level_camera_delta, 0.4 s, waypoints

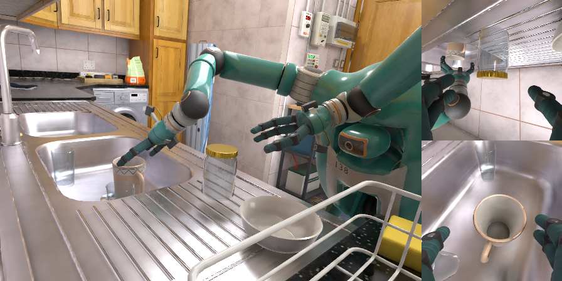R -185 261 731, -66 70 26, 37 1 93, 116, tips 0 -67 146, 12 66 147, -12 66 147. L 133 149 586, -89 45 -4, 5 0 -100, 100, tips 0 59 146, 12 -58 147, -12 -58 147. Camera 417, 2 26 96, 100 -9 0

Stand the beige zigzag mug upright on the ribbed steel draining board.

R480553523500499500487t500505500i500492500m500492500 L500500500500500500501t500500500i500500500m500500500
